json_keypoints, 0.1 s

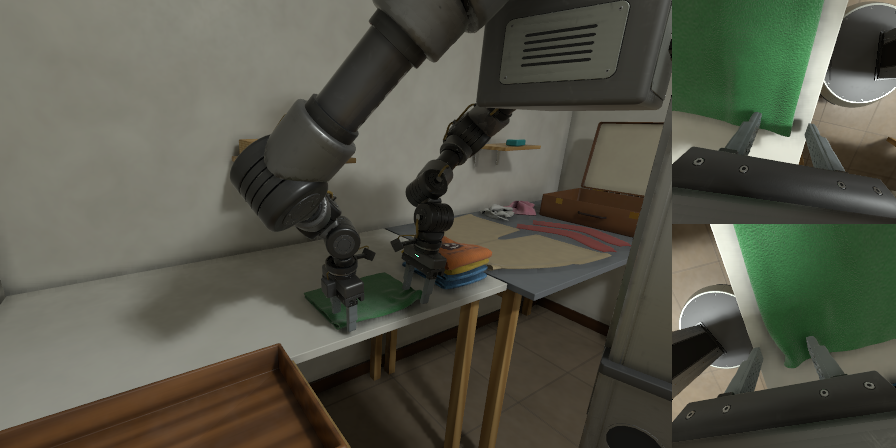R 345 -83 794, 12 8 -99, 95 -30 9, 62. L 404 134 791, 6 -13 -99, -95 31 -10, 62. Base. Camera -75 661 1234, 66 -69 -29, -72 -69 0
{"right": {"points": [331.5, -92.2, 913.0, 306.6, -70.4, 790.6, 384.2, -95.4, 797.8]}, "left": {"points": [396.7, 149.1, 909.7, 365.2, 146.3, 786.9, 442.7, 121.1, 794.9]}, "base": [0.0, 0.0, 0.000]}

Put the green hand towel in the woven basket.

{"right": {"points": [332.3, -92.8, 918.8, 307.3, -71.1, 796.4, 385.0, -95.8, 803.5]}, "left": {"points": [397.3, 148.5, 915.5, 365.7, 145.5, 792.7, 443.4, 120.7, 800.7]}}
